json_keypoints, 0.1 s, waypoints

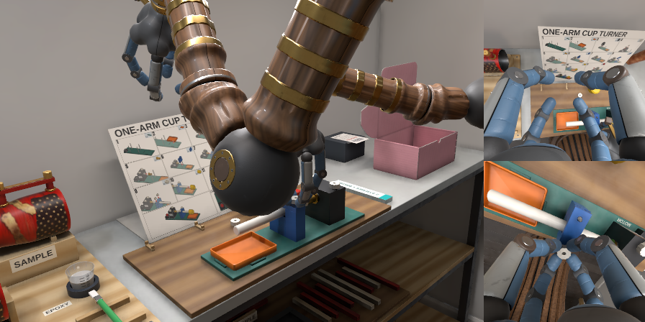R 480 45 126, 0 0 -100, -38 -92 0, 19, tips 0 -20 177, 19 0 177, 0 19 177, -20 0 178. L 677 238 391, 55 -15 -82, 55 -67 50, 53, tips 0 37 179, 36 0 179, 0 -36 179, -37 0 179. Base. Camera -145 686 515, 74 -59 -32, -63 -77 -5
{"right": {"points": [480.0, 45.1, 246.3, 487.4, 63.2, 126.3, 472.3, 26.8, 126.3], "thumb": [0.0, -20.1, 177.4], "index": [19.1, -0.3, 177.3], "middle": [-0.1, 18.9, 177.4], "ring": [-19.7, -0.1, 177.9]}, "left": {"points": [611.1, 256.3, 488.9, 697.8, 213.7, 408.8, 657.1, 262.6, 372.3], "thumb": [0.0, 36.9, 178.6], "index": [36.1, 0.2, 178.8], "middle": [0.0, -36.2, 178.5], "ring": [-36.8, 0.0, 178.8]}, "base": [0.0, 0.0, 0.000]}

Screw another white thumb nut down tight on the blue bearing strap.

{"right": {"points": [480.0, 46.5, 246.8, 478.0, 68.0, 126.7, 481.9, 24.1, 126.9], "thumb": [0.0, -23.0, 177.5], "index": [22.2, 0.0, 177.7], "middle": [-0.3, 21.4, 177.8], "ring": [-22.0, -0.1, 178.4]}, "left": {"points": [611.2, 256.6, 488.7, 698.0, 214.0, 408.7, 657.2, 263.1, 372.1], "index": [36.3, 0.8, 178.6], "middle": [0.2, -35.9, 178.4], "ring": [-37.0, -0.1, 178.7]}, "base": [-0.7, -0.2, 0.000]}
